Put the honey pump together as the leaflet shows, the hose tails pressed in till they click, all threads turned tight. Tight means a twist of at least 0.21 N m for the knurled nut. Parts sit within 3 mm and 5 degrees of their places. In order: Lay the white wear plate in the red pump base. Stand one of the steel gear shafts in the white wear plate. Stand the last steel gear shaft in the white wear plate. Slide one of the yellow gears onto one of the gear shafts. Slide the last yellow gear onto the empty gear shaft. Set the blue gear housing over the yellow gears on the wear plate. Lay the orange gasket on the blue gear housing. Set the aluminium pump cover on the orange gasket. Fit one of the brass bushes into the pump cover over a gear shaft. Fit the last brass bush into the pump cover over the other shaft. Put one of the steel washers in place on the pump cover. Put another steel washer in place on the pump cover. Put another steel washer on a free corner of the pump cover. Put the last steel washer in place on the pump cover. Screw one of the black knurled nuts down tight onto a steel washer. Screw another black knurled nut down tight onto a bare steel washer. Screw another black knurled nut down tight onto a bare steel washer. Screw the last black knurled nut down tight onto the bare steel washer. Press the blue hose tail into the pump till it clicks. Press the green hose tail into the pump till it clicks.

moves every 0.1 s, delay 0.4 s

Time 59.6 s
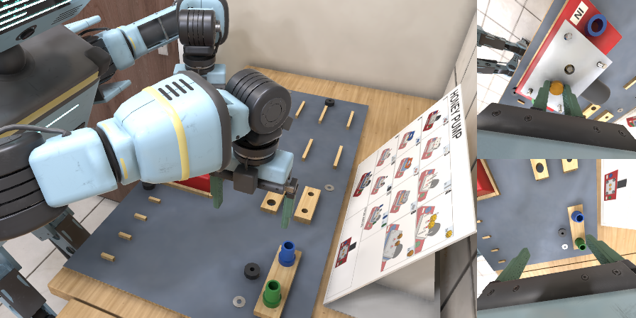C538 R506621363499600500593501463110e439570326 L479626444500600500600500501026e475585520

L500500500500500500514
L500499500
hold
L500497500
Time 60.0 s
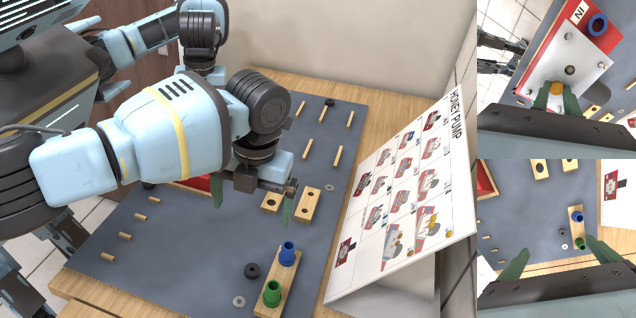C538 R506621363499600500593501463110e439570326 L479626444500600500600500501026e475585520

L501491502
L502485506
L507486519500501500500
L512489533500502500500
